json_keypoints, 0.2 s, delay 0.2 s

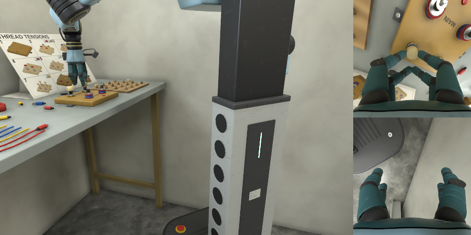R 134 -260 528, 22 -1 -98, 88 -42 20, 112, tips 19 -66 131, 19 66 131, -19 66 131, -19 -66 131. L 432 449 905, 0 0 -100, -96 28 0, 19, tips 18 18 131, 19 -18 131, -19 -6 127, -19 6 127. Base. Camera -653 503 1076, 86 -40 -31, -42 -91 -1
{"right": {"points": [107.8, -258.4, 645.0, 75.8, -232.2, 514.5, 192.2, -287.8, 541.3], "thumb": [18.6, -65.9, 131.1], "index": [18.6, 65.7, 131.2], "middle": [-18.6, 65.7, 131.2], "ring": [-18.6, -65.8, 131.2]}, "left": {"points": [432.5, 449.1, 1025.4, 413.4, 454.7, 905.4, 450.9, 443.9, 905.3], "thumb": [18.5, 17.5, 130.7], "index": [18.6, -17.6, 130.9], "middle": [-18.6, -6.3, 127.4], "ring": [-18.6, 6.1, 127.2]}, "base": [0.0, 0.0, 0.000]}

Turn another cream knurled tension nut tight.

{"right": {"points": [107.7, -258.4, 645.0, 75.9, -232.1, 514.5, 192.2, -287.7, 541.4], "thumb": [18.6, -65.8, 131.2], "ring": [-18.6, -65.7, 131.2]}, "left": {"points": [446.0, 434.9, 1025.2, 443.1, 447.2, 905.2, 448.4, 423.5, 905.1], "thumb": [18.4, 7.4, 127.4], "index": [18.6, -1.2, 124.5], "middle": [-18.6, -1.3, 125.3], "ring": [-18.6, 1.0, 125.1]}}
